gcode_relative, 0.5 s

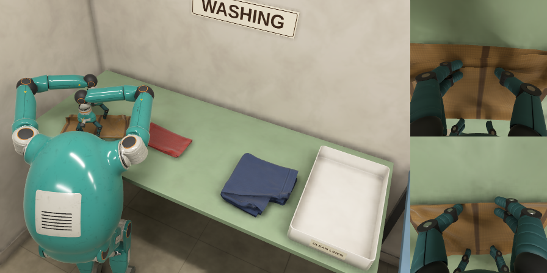R 383 76 35, 0 0 -100, -10 99 0, 57, tips 0 -38 146, 12 36 146, -12 37 147. L 545 90 22, -1 -1 -100, 9 -100 1, 58, tips 0 38 145, 12 -37 147, -12 -37 146. Base. Camera -1011 -591 1297, 75 4 -66, 8 -100 3

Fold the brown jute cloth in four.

T1 G91 G1 X13.6 Y1.0 Z-5.8 A0.0 B0.0 C0.0 S57.5
T2 G91 G1 X15.6 Y1.6 Z0.0 A0.0 B0.0 C0.0 S57.7
